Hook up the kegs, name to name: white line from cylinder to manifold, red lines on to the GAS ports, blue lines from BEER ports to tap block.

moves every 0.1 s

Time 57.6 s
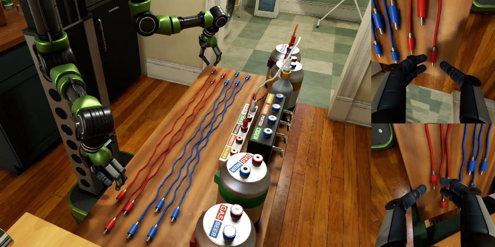C539 R448671389531594487586466462026t500478646i512521647m488521647e399607462 L537672586522597490412524540026t500522645i512479647m488479647e459608555

R511512496502504506500 L504513495503499505500
R513517495503504509500 L506517494503499507500
R512518495504503509500 L506518495503499507500
R508516497504502508500 L504516497502499505500
R504514498 L501514499502499503500
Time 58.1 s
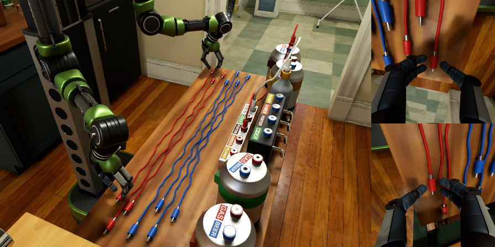C539 R452677387521597489587476457026t500478646i512521647m488521647e404608454 L539678584515599494410516540026t500522645i512479647m488479647e464607556

R501512500502501503500 L500512500
R499511500 L499511500
R499508500
L499504500
hold
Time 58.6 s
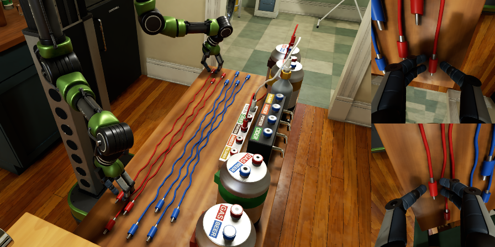C539 R452681387519598491587479456025t500478645i512521647m488521647e405608452 L539681584513599495409514539026t500522645i512479647m488479647e466607556

hold
R500506500t500504500i500495500m500496500 L500506500t500497501i500504500m500504500
R500511500m500495500 L500510500i500505500m500505500
R500512500i500494500m500495500 L500511500t500497501i500505500m500505500
Rt500503501i500494500m500495500 Lt500497501i500505500m500505500
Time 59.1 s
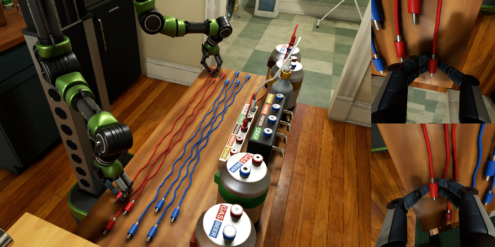C539 R451682388518598491587480456015t500484643i512517647m488517647e405608451 L538682584513599495409514539017t500517644i512483647m488483647e466607556

Ri500494500m500495500 Lt500497501i500505500m500505500
Rt500501500i500495498m500496498 Lt500503502i500501500m500505500
Rt500512495i500486493m500486494 Lt500497499i500505498m500505498
Rt500522488i500477488m500478489 Lt500485494i500514494m500514494
Rt500525487i500475488m500476489 L503509498499500499500t500474487i500522489m500522489
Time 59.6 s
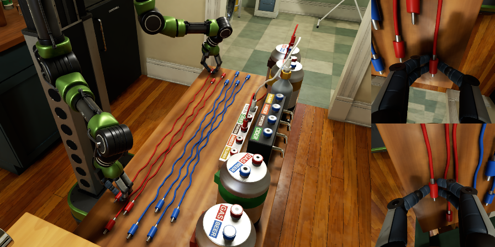C539 R452682388518598491587480456011t500487641i512515646m488515646e406608451 L538682584512599496409513539012t500515643i512486646m488487646e467607556

Ri500476489m500477489 L503508498t500473486i500524488m500523488
Rt500523489 Li500523489
hold
R503504499499500499500 L502505498
R502495502499501496500 L499494497498499496500
R503483506499502492500 L496480495495498491500
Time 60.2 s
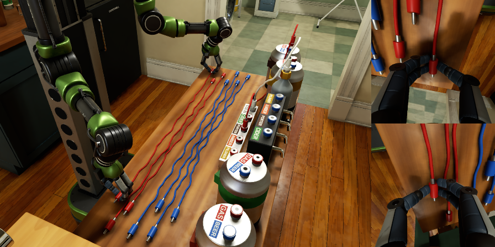C539 R452682388519598490587478456010t500487642i512515646m488515646e405608452 L538682584514599495409515539011t500514642i512486646m488487646e466607556

R511474512501505485500 L494463487490495484500
R519468517503508479500 L494448480485492479500
R528469521506511475500 L497442471480490475500
R537472522509513473500 L502439465477488474500
R544476522511514472500 L509438460474487474500
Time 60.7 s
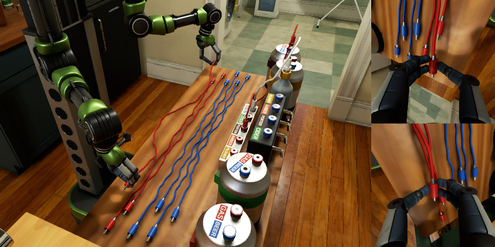C539 R461672394542590491574460446010t500487642i512515646m488515646e400608459 L538665576540589479413544523011t500514642i512486646m488487646e451608552

R550478522512514471500 L516437458472486476500
R553480523513514471500 L522437457471486479500
R554481524514514471500 L528437458470486482500
R554481524515514472500 L533438459469488486500
R554482524516514472500 L538440460468489489500
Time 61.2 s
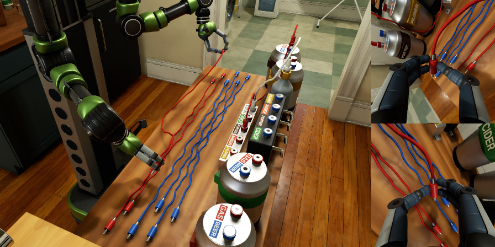C539 R482663403571570493543448426010t500487642i512515646m488515646e398607462 L547640559567563461428568486011t500514642i512486646m488487646e444608549

R555484524516515472500 L543443460467491492500
R555485523517515473500 L548447460467492495500
R555486523517515473500 L553452461467493497500
R555486523517514473500 L557456461466494499500
R556487523517514473500 L561462461466494500500
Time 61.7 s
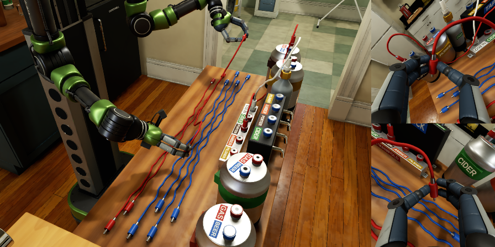C539 R505657412590542489510457410010t500487642i512515646m488515646e396607461 L567619543577538448437559450011t500514642i512486646m488487646e456608553

R556488523517515473500 L564468461465495501500
R555490523517515474500 L566477461466495501500
R554493521517515475500 L567485462467495502500
R551496519516514478500t500524487 L565494465469496502500
R547500517515512481500 L562502469471497503500
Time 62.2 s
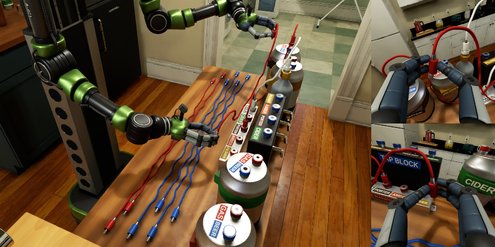C539 R527652420596513477480480404010t500487642i512515646m488515646e400608454 L592610528580515441440530426011t500514642i512486646m488487646e474605556

R542506514513511484500 L556512473474498503500
R537512511511509487500 L548520477478498503500
R528519507507507491500 L535526483484498502500
R518521503505504494500 L523527489
R509517500 L511520493495499501500
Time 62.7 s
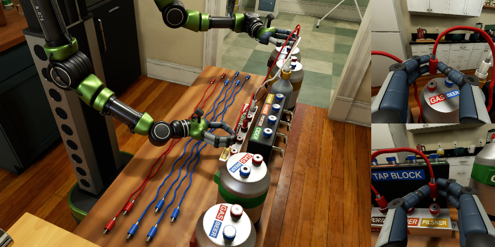C539 R541656424594500467467498406010t500487642i512515646m488515646e414608448 L610617519581500441441506420011t500514642i512486646m488487646e491599557

R503509499501501499500 L504511497
hold
R499500500
hold
hold
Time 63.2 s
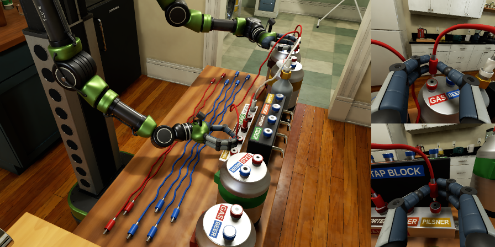C539 R542659424594500466466499406010t500487642i512515646m488515646e417608447 L611620519581500441441504419011t500514642i512486646m488487646e493598556

hold
hold
hold
hold
hold
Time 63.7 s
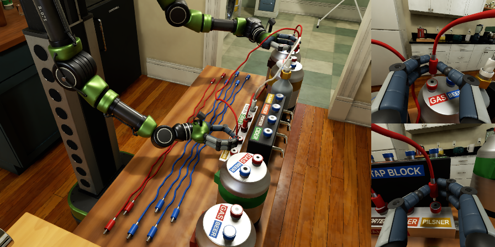C539 R542659424594500466466499406010t500487642i512515646m488515646e417608447 L612620519581500441441504419011t500514642i512486646m488487646e493598556

hold
hold
hold
hold
hold
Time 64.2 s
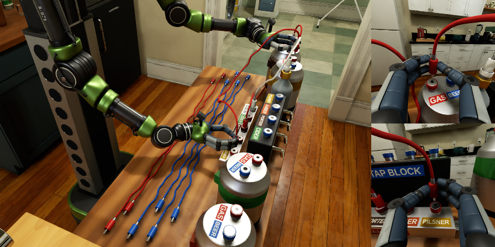C539 R542659424594500466466499406010t500487642i512515646m488515646e417608447 L612620519581500441441504419011t500514642i512486646m488487646e493598556

hold
hold
R499504499 L498504500501500500500
R499509499 L498508500
R499511499 L499510500
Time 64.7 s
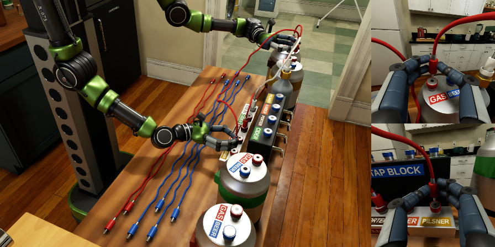C539 R542660424594500466466499406010t500487642i512515646m488515646e418607447 L611621519581500441441505419011t500514642i512486646m488487646e493598557

R499511499 L499510500
R499510499501500500500m500478490 L499509500
R499509500 L498509500
R499507500 L498506500
hold
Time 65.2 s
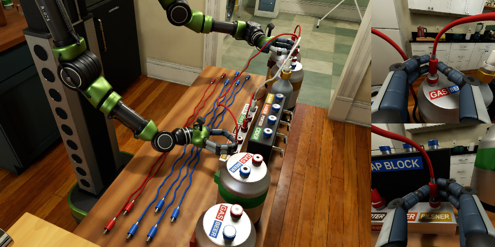C539 R542664424594500466466499406010t500487642i512515646m488515646e421607446 L611625519581500441441505419011t500514642i512486646m488487646e495597557

hold
hold
hold
hold
hold
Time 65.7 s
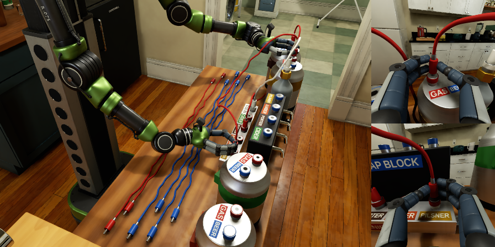C539 R542664424594500466466500406010t500487642i512515646m488515646e422607446 L611625519581500441441505419011t500514642i512486646m488487646e495597557

hold
R499503500 L499505499
R499506500 L499508499
R499509500 L499511499
R499512500 L499511500
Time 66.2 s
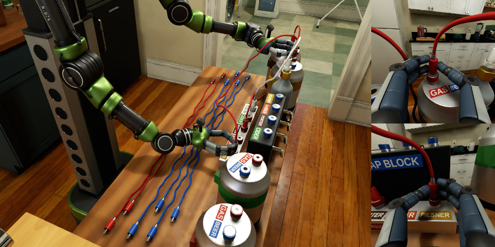C539 R542665424594500466466500406010t500487642i512515646m488515646e424606445 L611626519581500441441505419011t500514642i512486646m488487646e496597557

R499514500 L499513500
R499515500 L500515499
R499513500 L500515499
hold
hold
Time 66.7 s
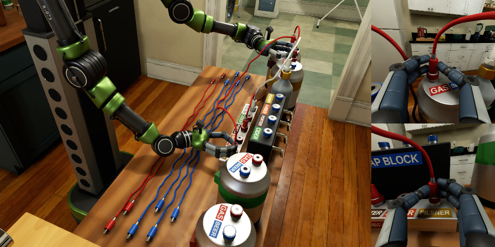C539 R542666424594498466466500406010t500487642i512515646m488515646e427605444 L611627519581499441441505419011t500514642i512486646m488487646e498595557

hold
hold
hold
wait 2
R499505500501500501500 L499505499501500501500
R499501500500500500500t500518492i500481492m500482493 L498501499500500500500t500475488m500522489
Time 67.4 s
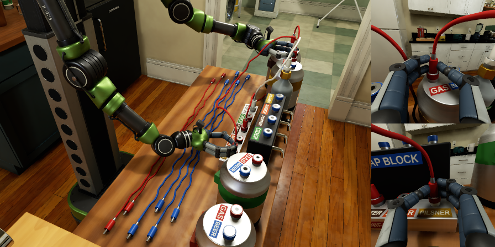C539 R542666424594498466466500406010t500487642i512515646m488515646e427606444 L611627519581499441441505419011t500514642i512486646m488487646e498596557

R499500500t500506498i500493498m500494498 L498500500t500482493i500516493m500515493
R499500500t500499500i500501500m500501500 Lt500497500i500503498m500502498
Rt500498500i500502500m500502500 Lt500508503i500494500m500493500
Rt500497500i500503500m500503500 Lt500509503i500492500m500491500
Lt500510503i500492501m500491501
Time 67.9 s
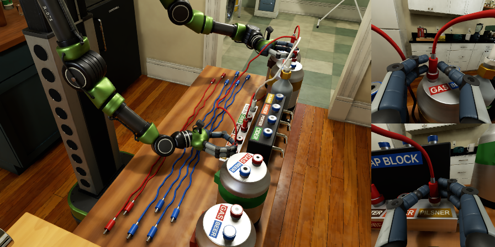C539 R542666424594498466466500406016t500484642i512517647m488518646e426606445 L611628519581499441441505419020t500519645i512482646m488482646e496597557

Rt500498500 Lt500505501i500495500
Rt500499500 Lt500501500i500499500m500498500
Rt500501500 Lm500501500
Rt500502500
hold
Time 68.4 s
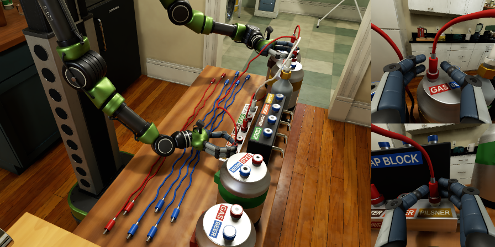C539 R542666424594498466466500406018t500484642i512519647m488519646e425606445 L611628519581499441441505419029t500523645i512478646m488478647e496597557

Rt500498502i500503500m500502500 L499499499
R498499500t500497501 L498499500
R489498503 L490497505
R478496507t500497501 L481495512501500500500
R464490512499498502500t500497501m500501500 L468491519504501499500
R454485516497495504500t500496501m500501500 L459487522508501499500
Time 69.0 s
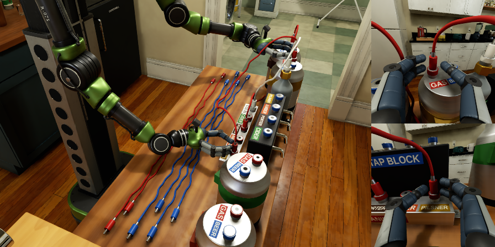C539 R537666425594499466466499406024t500480644i512521647m488521646e418607447 L607627521581499441441506419028t500523645i512478646m488478647e490599557

R448481515493492507500t500497501 L452486523514502498500
R448480514490490510500t500498501 L450487522519502498500
R450481512488488512500 L449490522522503498500
R453483509487487514500 L449492522523503498500
R454486504485486516500 L447495523525503498500
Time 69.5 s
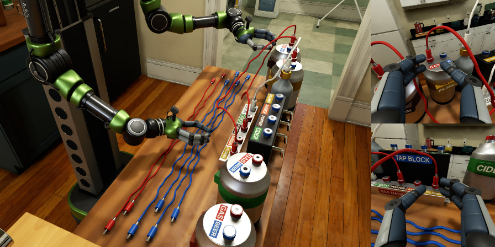C539 R518658431597508479481484403027t500477645i512522647m488521646e393607457 L588622530579512440439526425028t500523645i512478646m488478647e471606557

R454490497483486519500i500499499 L444497524526504498500
R453495486481485522500t500501500 L440501526529505498500t500496499i500503499m500503499
R451499474479484525500 L436505528531506498500t500499500i500499500m500501500
R449504460478484527500 L435511529533506498500t500495499i500503499m500504499
R446508449478484529500 L437517528534507499500t500501501i500500501m500499501
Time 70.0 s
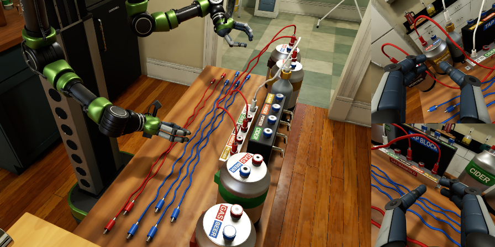C539 R500656426594533495509458410026t500478645i512520646m488522646e387605467 L565624541576532444436554445025t500521645i512478646m488480646e454608553

R445512441479484529500 L441523526534508501500
R445513437479485529500 L447528524533509503500
R446513435480486528500 L453534521532510505500t500501500m500499500
R447512434480486528500 L458538520531511506500
R447512434481486527500 L464543518530512509500
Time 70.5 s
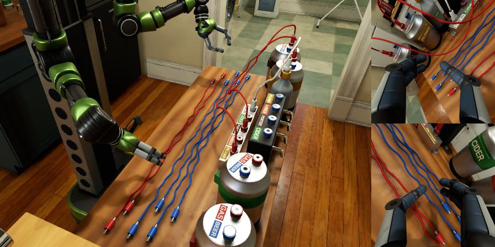C539 R478662403577564498544445429026t500478645i512520646m488522646e398607464 L545635551569557455430569481026t500522646i512479647m488479647e440608547

R448512434482487528500 L469547517529512511500
R449512434483487528500 L476550515529513514500
R450511435484486529500 L480553514529513516500
R451510437486486530500 L485554513528514518500
R454509440489487530500 L489553512527513519500
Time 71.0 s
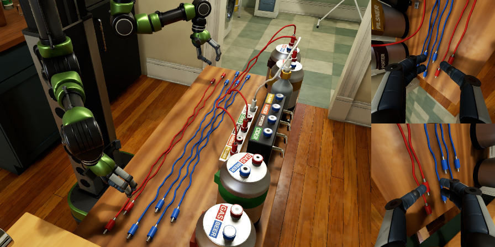C539 R457668377549587492574454452026t500478645i512520646m488522646e406608451 L534656557550582472419555519026t500522646i512479647m488479647e438607548

R463510451492489526500m500499500 L492548510522511517500
R473511464495492520500 L495539507516508514500
R485509480 L496526504509505509500
R493505490499497506500
L498505502502501502500
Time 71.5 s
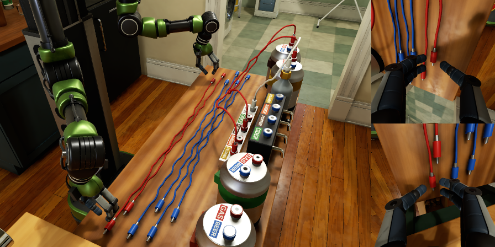C539 R446672363527596490588472462025t500478645i512520646m488521646e411608441 L532670560532594486414535538026t500522646i512479647m488479647e444608551

hold
hold
L500500500
R500500501
hold
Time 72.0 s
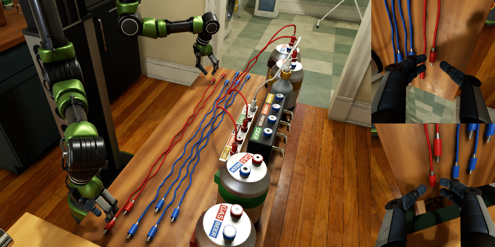C539 R446672363526596490589472463025t500478645i512520646m488521646e411608440 L532671560531594486414534538026t500522646i512479647m488479647e444608551

hold
R499500502
hold
hold
hold
R504506499501502504500 L505507499501499503500
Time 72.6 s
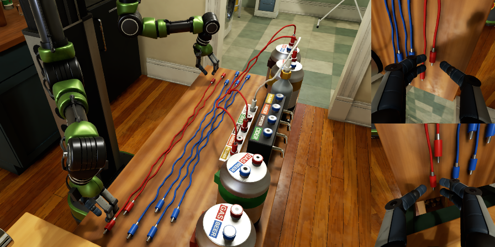C539 R446672363526596490589472463025t500478645i512520646m488521646e411608440 L532671560531594486414534538026t500522646i512479647m488479647e444608551

R508513497503503508500 L510514497502498506500
R510517497504503510500 L512519496503498508500
R509517497504503510500 L510519496504499509500
R505515499503502507500 L507517497504499507500
R502513499502501505500 L503514499503500506500
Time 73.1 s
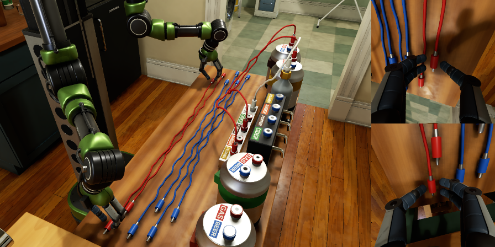C539 R449678362514599494590485459025t500478645i512520646m488521646e416606433 L536678559522597491410523538026t500522646i512479647m488479647e453608552

R500512500 L500512500
R499511500 L499511500
R499508501
hold
hold
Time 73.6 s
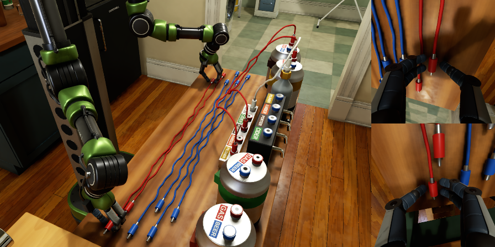C539 R449681362512599494590486459025t500479645i512520646m488521646e417606431 L536681559519598492410520538026t500522645i512479647m488479647e456608552

hold
R500506500t500503500i500497500m500496500 L500507500t500497501i500505500m500505500
R500510500 L500512500t500496501i500506500
R500511500t500503501i500496501m500496500 Lm500505500
Rt500502501i500496500m500495500 L502512500t500497501i500506500m500506500
Rt500501501i500496500 Lt500497501i500506500m500505500
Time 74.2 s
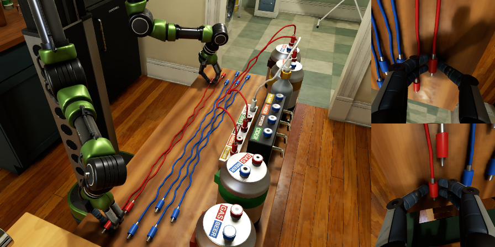C539 R448682363512599495590487458016t500483644i512517647m488517646e417605431 L534682559518598492410520538015t500516644i512484647m488484647e457608552

Rt500498502i500495500m500495500 Lt500503501i500502499m500501499
Rt500502500i500496498m500496498 Lt500492497i500510496m500509496
Rt500514495i500487495m500487495 Lt500481491i500519491m500518492
Rt500524488i500479490m500479490 Lt500473485i500525487m500525488
Rt500527486i500478489m500478489 Lt500474487i500525488m500524489
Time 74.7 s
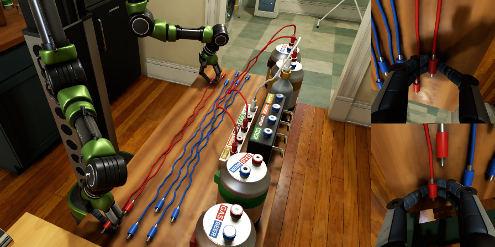C539 R448682362511599495590487458012t500485643i512514646m488514646e417605431 L535682559518598492410520538011t500514642i512485647m488486646e457608552

hold
Rt500524488 Lt500476488
R503505500 L502505498499500499500
R502494501499501496500 L496495496497499497500
R503482502498503491500 L488483491495499494500
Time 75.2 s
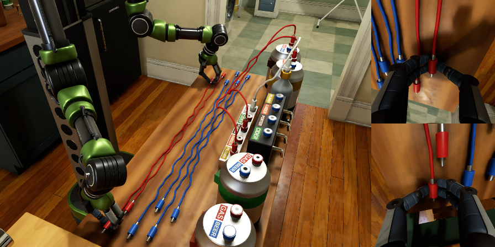C539 R448682362513599494590486458011t500486641i512514646m488513646e417606432 L535682559520598492410521538011t500513642i512485646m488486646e456608552

R508470501498506484500 L477472477490497491500
R513462500498510477500 L466464463485496489500
R520461497500512473500 L462463449480494489500
R525463495501514472500 L463464440478493490500
R530466493503514473500 L469466433476493493500
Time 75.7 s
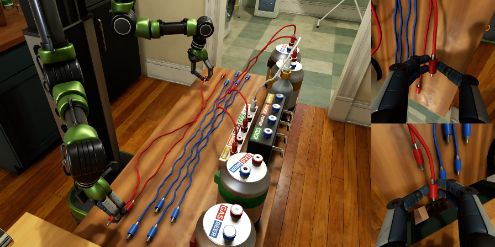C539 R455670362538592489576462448011t500486642i512514646m488513646e412607437 L524670544533591476412539526011t500513642i512485646m488486646e436607551

R534467492504514474500 L474468429476493495500
R535468492506514474500 L478470427475493497500
R535467492507514475500 L480471426474493497500
R534466492508515475500 L480472426473493498500
R535465492508515475500 L481473425472493498500
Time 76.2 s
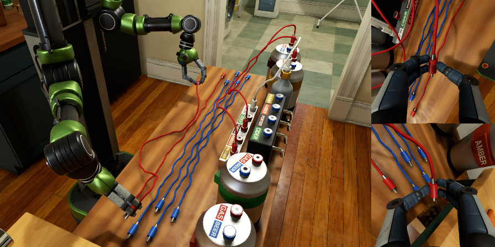C539 R470657358565575485548445432011t500486642i512514646m488513646e412607435 L516658515542577452413549503011t500513642i512485646m488486646e423604557

R537464491509515474500 L483474424470492497500
R539463490510515474500 L486475423468491497500
R541462489512516473500 L491477423467490498500
R543461489513516473500 L496479423466489498500
R544460489513516472500 L504483424465488498500
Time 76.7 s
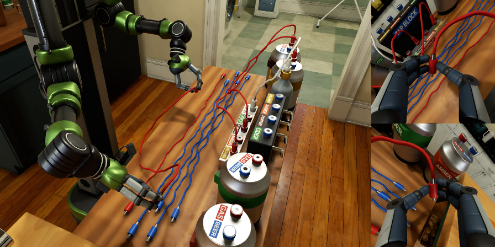C539 R486642354583552478512445418011t500486642i512514646m488513646e413606433 L511648484551552432416547473011t500513642i512485646m488486646e422602567

R546459489513517472500 L511486426464487499500
R547459488514517471500 L521491431465485499500
R549460488515517471500 L530497438467484500500
R547463488514516472500 L539503447471484501500
R545467488513515474500 L545508455475485502500
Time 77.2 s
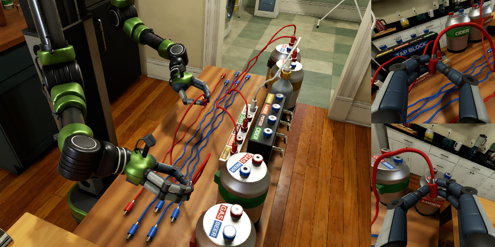C539 R503627349590527466478461411011t500486642i512514646m488513646e415606431 L518644459564521426424530443011t500513642i512486646m488486646e436606566

R541471489512514476500 L548512463479486502500
R540473489511513479500 L550515469482487502500
R538476489511512481500 L550516473484488502500
R537480488510511483500 L549516476486489502500
R534485488508508487500 L544512480489491502500
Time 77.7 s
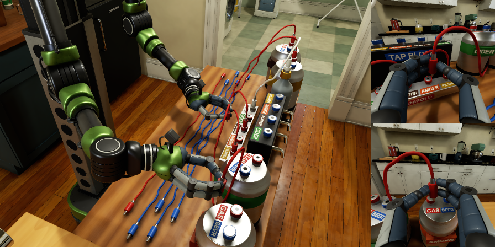C539 R521615343587505451452488413011t500486642i512514646m488513646e419605429 L539649444577503436436508423011t500513642i512485646m488486646e453608549

R529490489505506490500 L537509484493493501500
R520494493 L524504491496495501500
L513501496
R503498500
hold
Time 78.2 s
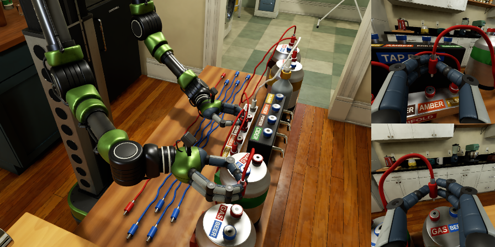C539 R529613339585500447447496415011t500486642i512514646m488513646e423603425 L549651439581500441441503419011t500513642i512486646m488486646e462607540

hold
hold
hold
hold
hold
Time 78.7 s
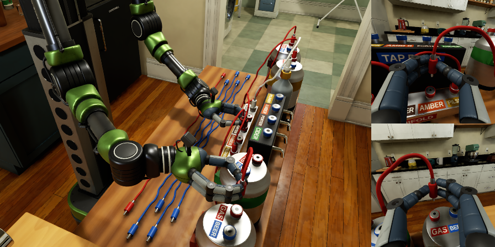C539 R529613339585500447447496415011t500486642i512514646m488513646e423603425 L549651439581500442442503419011t500513642i512486646m488486646e462607540

R499497502 L499499501
hold
hold
hold
hold
R499501501 L499502501
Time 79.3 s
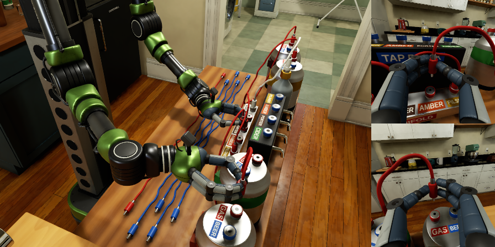C539 R529612339585500447447496415011t500486642i512514646m488513646e423603425 L549651439581500442442503419011t500513642i512486646m488486646e462607540

R499508501e501508499 L499508501e501509499
R499516501e501517499 L499516501e501517499
R500521501e501523499 L500521501e500524500
R500519501e501522499 L500520501e500522500
R500512501
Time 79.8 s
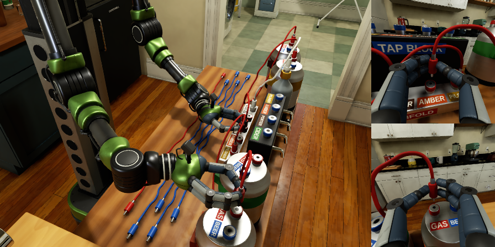C539 R529619339585500447447496415011t500486642i512514646m488513646e423609425 L549658439581500442442503419011t500513642i512486646m488486646e462613540

hold
hold
hold
hold
R499504502 L500505502
